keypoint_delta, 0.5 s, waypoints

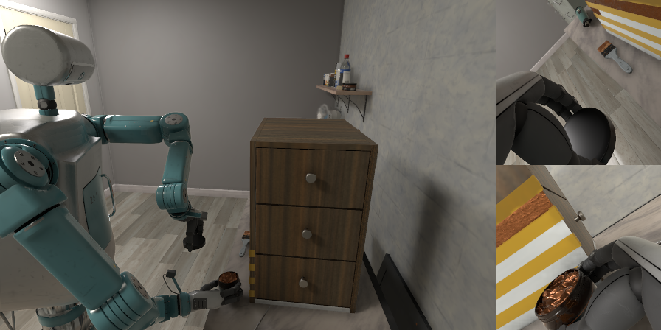R -61 633 749, 54 17 82, 84 -12 -53, 60, tips 13 7 125, 22 82 125, 4 83 125. L -169 495 786, -1 100 0, -14 0 -99, 63, tips 15 -8 125, 21 -86 125, 4 -86 125. Camera 667, 0 30 95, 100 0 0

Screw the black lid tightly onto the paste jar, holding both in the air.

R460445494461502502448504544t506544489i498472494m500484497 L495504495502500515500500485t503459491i499529495m501516497
